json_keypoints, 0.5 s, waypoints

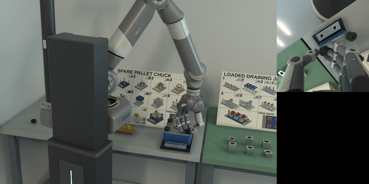R 364 -289 848, 1 3 -100, 37 93 3, 25, tips 0 -24 176, 30 21 178, 0 25 179, -30 21 178. Base. Camera -1125 -732 1575, 85 41 -34, 44 -90 3
{"arm": {"points": [362.5, -292.9, 967.8, 355.5, -310.3, 847.1, 372.2, -268.3, 848.5], "thumb": [0.0, -23.6, 176.3], "index": [30.3, 20.8, 177.9], "middle": [0.0, 24.9, 178.8], "ring": [-30.3, 20.7, 177.9]}, "base": [0.0, 0.0, 0.000]}

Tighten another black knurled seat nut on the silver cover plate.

{"arm": {"points": [357.6, -286.6, 967.2, 348.7, -288.1, 846.8, 374.3, -283.5, 847.7], "thumb": [0.0, -8.6, 170.3], "index": [30.3, 14.2, 175.1], "middle": [0.0, 13.4, 175.3], "ring": [-30.3, 14.0, 175.1]}, "base": [-0.1, -0.1, 0.000]}
